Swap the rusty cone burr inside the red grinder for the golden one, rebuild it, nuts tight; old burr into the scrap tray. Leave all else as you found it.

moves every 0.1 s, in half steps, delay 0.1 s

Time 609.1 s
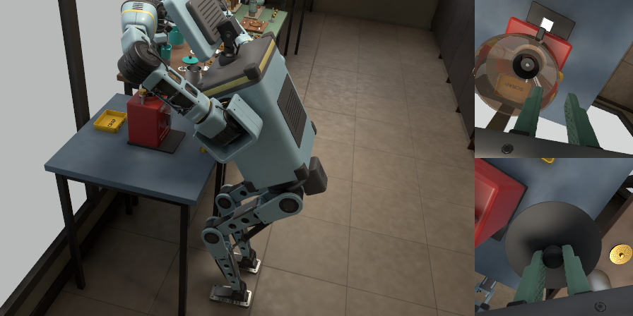C536 R433714686500600501448500585022e489667738 L432683625500600501496501400028e442647551

R501626498e492552518
R500626498e489552513
R500626498e485554508
R501626498e485558506
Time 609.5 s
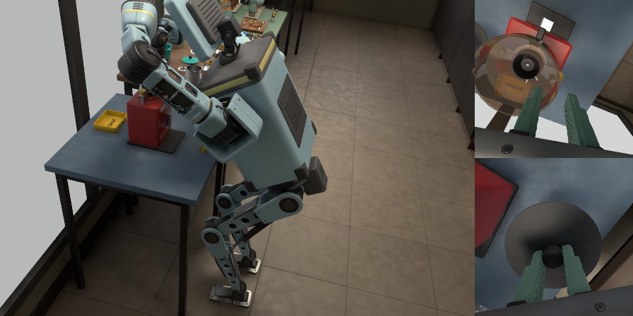C536 R433742686500600500448500585022e486678741 L432684625500600501496501400028e442647551

R501620498e486552503
R500600500e485544497
R500576500e489538497
R500552500e494528499
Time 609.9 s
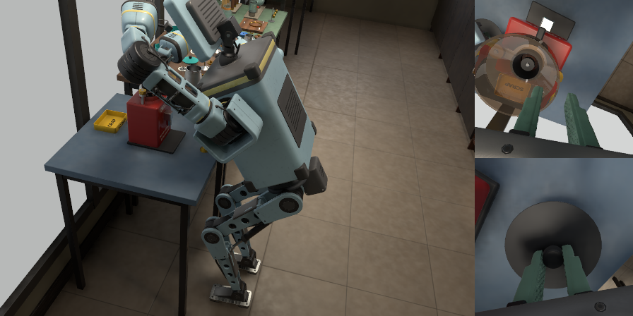C536 R433764686500600501448500585022e483689741 L432684625500600501496501400028e442647551

R500536500e496518499
R500518500e498506499
hold
hold
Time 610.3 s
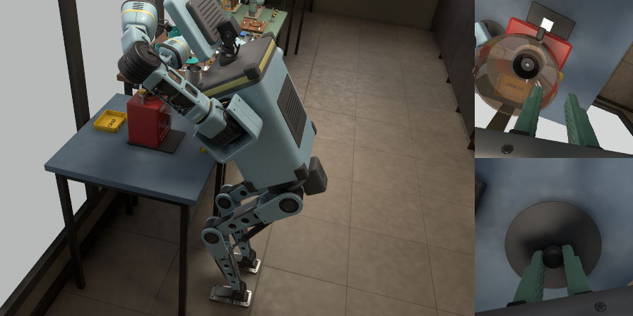C536 R433769686500600500448499585022e482691740 L432683625500600501496501400028e442646551

hold
R500498500498500500516 L501502496
L502508493e492512494
R500500500500500500500 L503522495e483524496
